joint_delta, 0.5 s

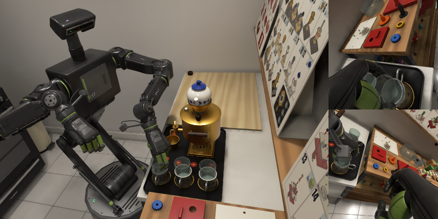R joints 98 81 -75 133 -102 83 -128, 392 -301 257, 0 0 -100, 100 0 0, 8, tips 17 31 106, 18 64 108, 7 43 74, -10 41 66, -22 39 60. L joints 87 1 -96 78 58 -62 61, 530 -133 105, -2 0 -100, -90 43 2, 58, tips 15 -10 125, 24 -83 125, 7 -83 125, -10 -43 55, -22 -42 51. Torso joints 375. Base. Camera 1006 -640 827, -52 65 -56, 82 56 -12

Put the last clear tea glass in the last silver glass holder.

R500500500500500500500501t499500501i500500500m500500500r500500500l500500500 L501505501506500499501485t501485499i498508500m500507499r500500500l501500500
